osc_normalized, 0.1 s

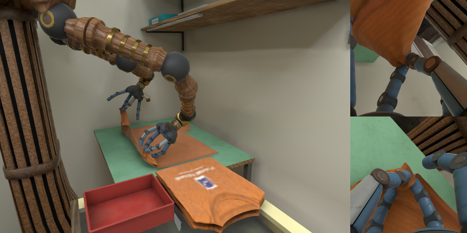R 395 -203 911, -85 0 -53, -2 100 3, 2, tips 0 -8 178, 45 0 179, 0 14 179, -45 0 179. L 390 254 1025, -67 0 -74, 0 -100 0, 0, tips 0 8 181, 124 0 174, 0 -11 183, -115 0 177. Base. Camera 88 -1196 1377, 41 87 -28, 90 -43 -3

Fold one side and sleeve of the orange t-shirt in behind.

[0.011, -0.004, -0.005, 0.000, 0.000, 0.000, 1.00, 0.000, 0.000, 0.000, 0.000, 0.000, 0.000, 0.000, 0.000, 0.000, 0.000, 0.000, 0.000, 0.029, 0.004, -0.021, 0.000, 0.000, 0.000, 0.99, 0.000, 0.000, 0.000, 0.000, 0.000, 0.000, 0.000, 0.000, 0.000, 0.000, 0.000, 0.000, 0.000, 0.000, 0.000]
